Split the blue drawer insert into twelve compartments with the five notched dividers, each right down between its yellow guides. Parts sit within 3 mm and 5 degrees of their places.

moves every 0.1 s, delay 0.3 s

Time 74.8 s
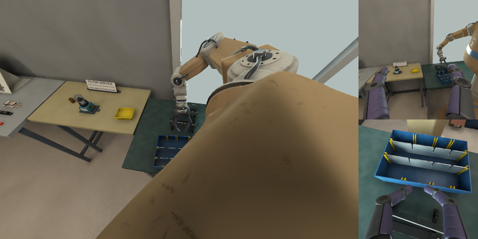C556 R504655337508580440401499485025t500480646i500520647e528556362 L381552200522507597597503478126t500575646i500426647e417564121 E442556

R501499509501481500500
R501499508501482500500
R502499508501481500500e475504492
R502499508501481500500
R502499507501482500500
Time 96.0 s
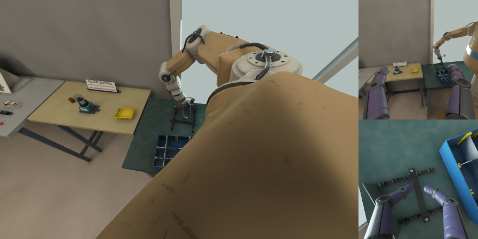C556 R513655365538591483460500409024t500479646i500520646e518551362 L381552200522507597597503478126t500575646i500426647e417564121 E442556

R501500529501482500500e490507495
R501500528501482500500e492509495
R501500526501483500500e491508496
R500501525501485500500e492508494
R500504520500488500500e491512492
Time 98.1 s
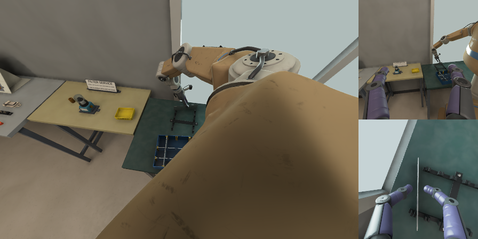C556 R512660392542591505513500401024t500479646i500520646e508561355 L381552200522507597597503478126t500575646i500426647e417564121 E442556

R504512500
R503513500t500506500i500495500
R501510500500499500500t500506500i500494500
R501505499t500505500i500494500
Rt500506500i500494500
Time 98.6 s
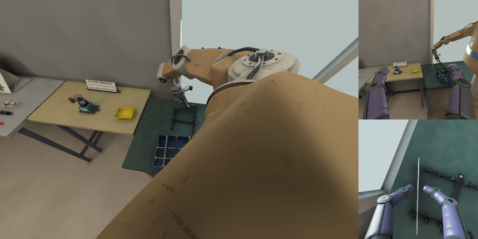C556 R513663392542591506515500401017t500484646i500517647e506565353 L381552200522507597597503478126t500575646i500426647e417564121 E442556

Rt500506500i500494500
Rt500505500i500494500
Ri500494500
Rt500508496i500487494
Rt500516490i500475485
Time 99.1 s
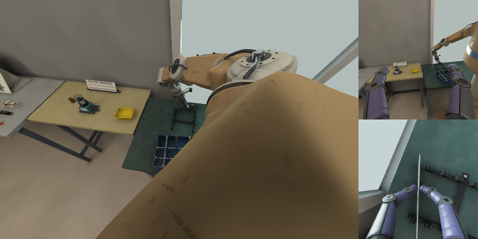C556 R513666392542590506516500401000t500493646i500510647e504568351 L381552200522507597597503478126t500575646i500426647e417564121 E442556

R502497499t500523485i500468477
R502487499i500469479
R502475499t500522487i500468479
R501463498
R501459495500502500500
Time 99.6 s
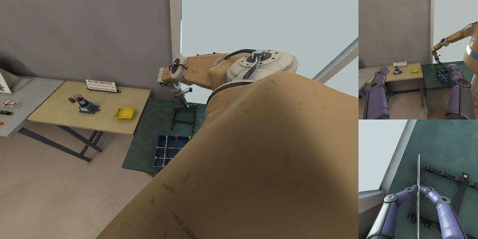C556 R513665392542590506516500401000t500495645i500507646e506565353 L381552200522507597597503478126t500575646i500426647e417564121 E442556

R499467485500509501500
R496481474499515501500
R494491469499518500500
R493497469499519500500e495495499
R494499469499519501500e496494501
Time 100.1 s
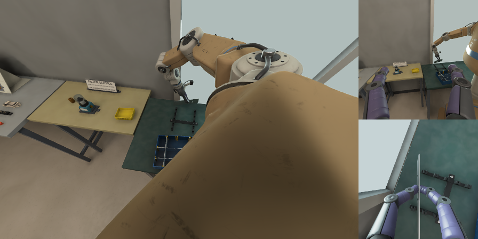C556 R512648388541591504507501400000t500495645i500507646e516550361 L381552200522507597597503478126t500575646i500426647e417564121 E442556

R495499468499520501500e501495501
R496499468499520501500e505496501
R495499468499519501500
R494499469499519501500
R495499468499520501500
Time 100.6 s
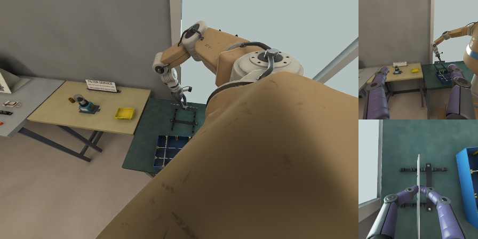C556 R508647371539591489472500404000t500495645i500507646e517547362 L381552200522507597597503478126t500575646i500426647e417564121 E442556

R495499469500519501500
R495499468500519501500e508498502
R495499468499520501500e508498502
R495498469499520502500e512500502
R495498469500519502500
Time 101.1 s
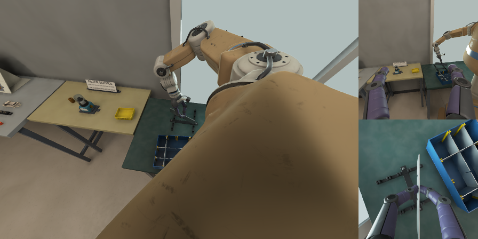C556 R504647352530592475437499422000t500495645i500507646e523548363 L381551200522507597597503478126t500575646i500426647e417564121 E442556

R495499468500519501500
R495499468500519501500
R495499469500519501500
R495499469500519501500
R495499469500519501500
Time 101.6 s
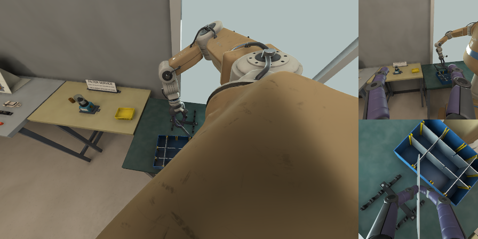C556 R500647336519593467415498447000t500495645i500507646e530549364 L381552200522507597597503478126t500575646i500426647e417564121 E442556

R495499469500519501500
R495499469500519501500
R495499470500518501500
R496499472500517501500
R497500477500514501500
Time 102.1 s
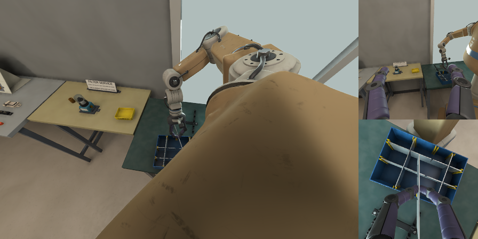C556 R496648319505593464402498480000t500495645i500507646e534553363 L381552200522507597597503478126t500575646i500426647e417564121 E442556

R498502483500511500500
R499503489500507500500
R500503493500504501500
R501502497
hold
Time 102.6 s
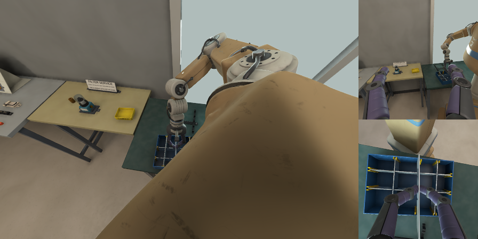C556 R494648306495593465400497506000t500495645i500507646e533557362 L381552200522507597597503478126t500575646i500426647e417564121 E442556

R501499500500500500500
R501499500
hold
R502499500499500503500
R502500501498500505500
R502502501499500504500
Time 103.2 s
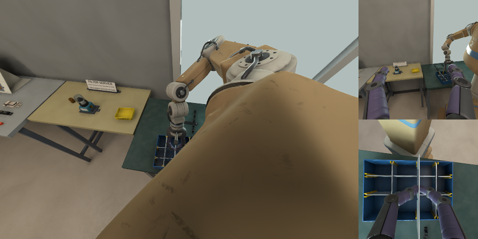C556 R493649305494593465400497508000t500495645i500507646e533558362 L381552200522507597597503478126t500575646i500426647e417564121 E442556

R502505500
R501506500
R501506500
R501506498
R501506497
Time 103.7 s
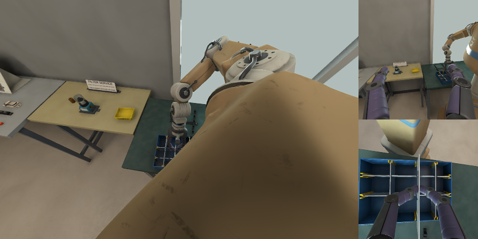C556 R493651305489593464401492508000t500495645i500507646e537559362 L381552200522507597597503478126t500575646i500426647e417564121 E442556

R502509498499500500500
R502512501498500500500
R501515503496500501500
R501517503494500501500
R501516503495500501500
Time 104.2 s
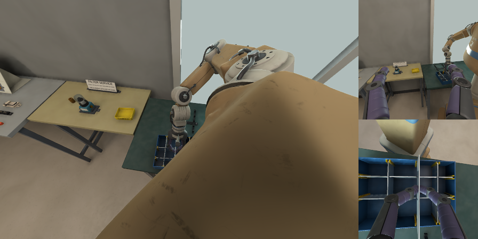C556 R494656305490592463401492508000t500495645i500507646e536562361 L381552200522507597597503478126t500575646i500426647e417564121 E442556

R501514502496500500500
R501511501498500500500t500521488i500467478
R501507500
R501503500
hold
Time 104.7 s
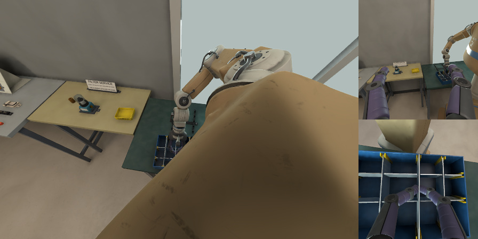C556 R494665306489588455401492509000t500495645i500507646e536566359 L381552200522507597597503478126t500575646i500426647e417564121 E442556

R502500500
hold
Rt500516492i500474485
R501499500t500506498i500490496
Rt500499500i500501500
R501498500t500497500i500503500
R502496500t500495499i500504499
R501488500t500483499i500516499
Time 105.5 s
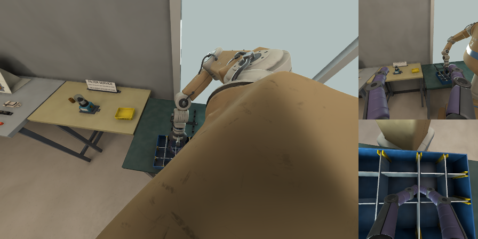C556 R494666306489589455401492509000t500494646i500508647e536566359 L381552200522507597597503478126t500575646i500426647e417564121 E442556

R501477501t500480500i500520499
R502467504500500499500t500484501i500516501
R502462509499500498500i500508501e506476508
R502460515499500497500
R502460519499500496500
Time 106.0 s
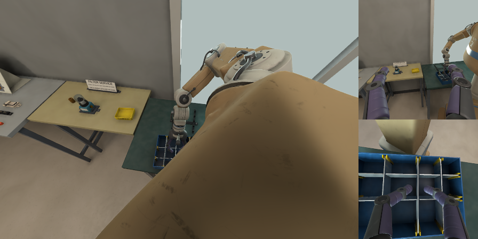C556 R494657306489589455401493509036t500474645i500526646e539561361 L381552200522507597597503478126t500575646i500426647e417564121 E442556

R502466518499500496500
R503472515500499496500
R502481510500499497500
R501488506
R501494503
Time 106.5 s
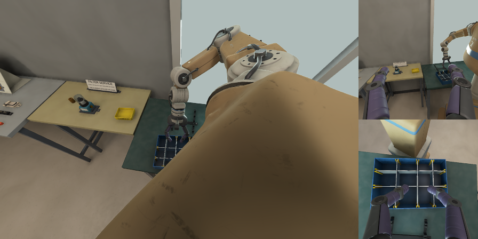C556 R495637316495589455400499509040t500472646i500528647e543549363 L381552200522507597597503478126t500575646i500426647e417564121 E442556

hold
hold
hold
hold
R501499500
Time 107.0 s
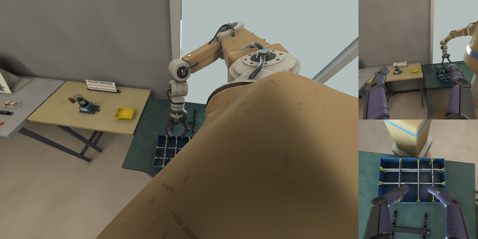C556 R495635317496589454400500509040t500472646i500528647e543548364 L381552200522507597597503478126t500575646i500426647e417564121 E442556

hold
hold
hold
hold
R501499500
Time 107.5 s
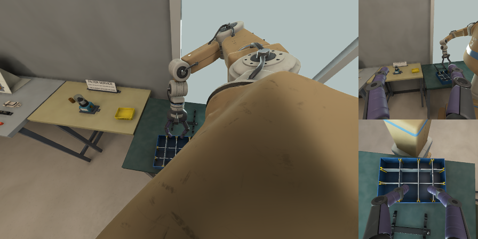C556 R495635317496589454400500509040t500472646i500528647e543548364 L381552200522507597597503478126t500575646i500426647e417564121 E442556

done
